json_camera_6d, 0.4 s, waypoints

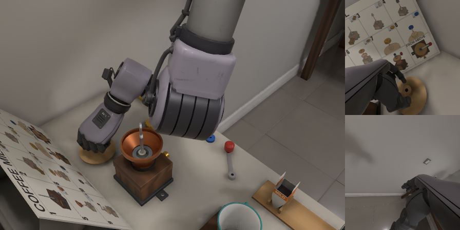R 645 -462 887, -2 71 70, -13 -70 70, 96, tips 15 -12 123, 26 105 124, 5 106 125, -16 106 122, -40 102 103. L -201 74 850, -11 60 79, 71 -51 48, 20, tips 15 -22 124, 23 -71 126, 5 -44 74, -11 -40 66, -27 -38 59. Base. Camera 1455, 2 -71 -70
{"right": {"position": [0.645, -0.462, 0.887], "rotation": [-0.991, 0.079, -0.106, -0.131, -0.700, 0.702], "gripper": 0.096, "thumb": [0.015, -0.012, 0.123], "index": [0.026, 0.105, 0.124], "middle": [0.005, 0.106, 0.125], "ring": [-0.016, 0.106, 0.122], "little": [-0.040, 0.102, 0.103]}, "left": {"position": [-0.201, 0.074, 0.850], "rotation": [-0.696, -0.618, 0.367, 0.710, -0.511, 0.485], "gripper": 0.020, "thumb": [0.015, -0.022, 0.124], "index": [0.023, -0.071, 0.126], "middle": [0.005, -0.044, 0.074], "ring": [-0.011, -0.040, 0.066], "little": [-0.027, -0.038, 0.059]}, "base": [0.000, 0.000, 0.000]}

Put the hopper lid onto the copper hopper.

{"right": {"position": [0.645, -0.462, 0.887], "rotation": [-0.991, 0.079, -0.106, -0.131, -0.700, 0.702], "gripper": 0.096, "thumb": [0.015, -0.012, 0.123], "index": [0.026, 0.105, 0.124], "middle": [0.005, 0.106, 0.125], "ring": [-0.016, 0.106, 0.122], "little": [-0.040, 0.102, 0.103]}, "left": {"position": [-0.201, 0.083, 0.859], "rotation": [-0.695, -0.618, 0.366, 0.710, -0.511, 0.485], "gripper": 0.012, "thumb": [0.015, -0.027, 0.124], "index": [0.022, -0.064, 0.126], "middle": [0.005, -0.044, 0.075], "ring": [-0.012, -0.040, 0.065], "little": [-0.027, -0.038, 0.059]}, "base": [0.000, 0.000, 0.000]}
